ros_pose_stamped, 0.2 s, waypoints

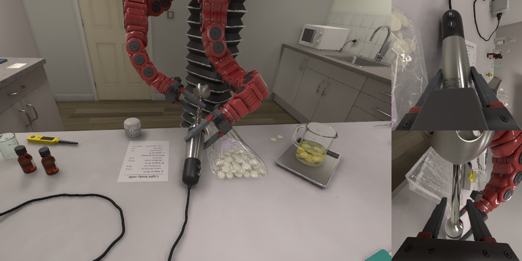R 373 367 990, -35 84 -42, 1 45 89, 44. L 500 465 939, 75 -29 -60, 52 -31 80, 59. Camera 907 835 1337, -63 -57 -53, -69 72 6
right_pose: {position: {x: 0.3726, y: 0.3668, z: 0.9903}, orientation: {x: 0.087, y: -0.837, z: -0.518, w: 0.153}}
right_gripper: {position: 0.0435}
left_pose: {position: {x: 0.5002, y: 0.4646, z: 0.9385}, orientation: {x: 0.761, y: 0.470, z: 0.271, w: 0.356}}
left_gripper: {position: 0.0591}

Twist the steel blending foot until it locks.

right_pose: {position: {x: 0.3967, y: 0.3895, z: 0.9786}, orientation: {x: 0.096, y: -0.860, z: -0.492, w: 0.093}}
left_pose: {position: {x: 0.4995, y: 0.4650, z: 0.9405}, orientation: {x: 0.762, y: 0.469, z: 0.270, w: 0.355}}
left_gripper: {position: 0.0492}
